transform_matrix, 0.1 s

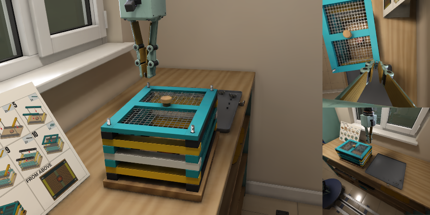R 799 -169 239, 0 -1 -100, 96 26 0, 16. Base. Camera 31 433 492, 71 -60 -37, -66 -75 -5
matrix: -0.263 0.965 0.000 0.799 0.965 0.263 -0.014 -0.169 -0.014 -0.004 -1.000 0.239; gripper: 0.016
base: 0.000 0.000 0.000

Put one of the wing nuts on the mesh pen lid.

matrix: -0.296 0.955 0.001 0.801 0.955 0.296 0.003 -0.158 0.002 0.001 -1.000 0.234; gripper: 0.000
